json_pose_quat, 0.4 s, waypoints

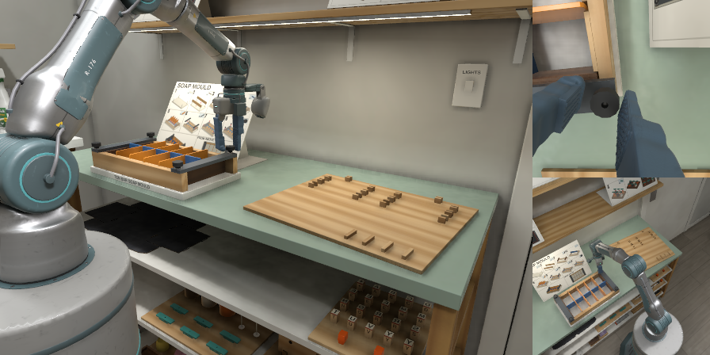R 619 -115 100, 0 0 -100, 80 -60 0, 38. Base. Camera -398 -600 359, 89 34 -30, 35 -94 1
{"arm": {"position": [0.619, -0.115, 0.100], "rotation": [0.001, 0.895, 0.445, -0.002], "gripper": 0.038}, "base": [0.000, 0.000, 0.000]}

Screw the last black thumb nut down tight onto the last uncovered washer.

{"arm": {"position": [0.622, -0.101, 0.100], "rotation": [0.004, 0.606, 0.796, -0.001]}}
